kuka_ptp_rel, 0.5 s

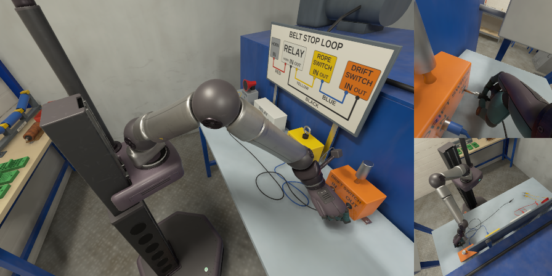R joints 65 60 31 86 78 -43 -34, 474 -493 29, 36 -12 -93, -32 -95 0, 2, tips 18 34 106, 18 57 108, 6 45 62, -10 43 56, -22 42 51. Torso joints 726. Base. Camera 0 -566 652, 37 69 -62, 83 -55 -11

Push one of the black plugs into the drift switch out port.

PTP_REL {A1 -0.42, A2 0.36, A3 0.08, A4 -0.96, A5 0.63, A6 -0.19, A7 -0.73}
GRIP(0.0)
SET_thumb({thumb_x 0.2, thumb_y 1.7, thumb_z -1.1})
SET_index({index_x 0.4, index_y -1.8, index_z -0.8})
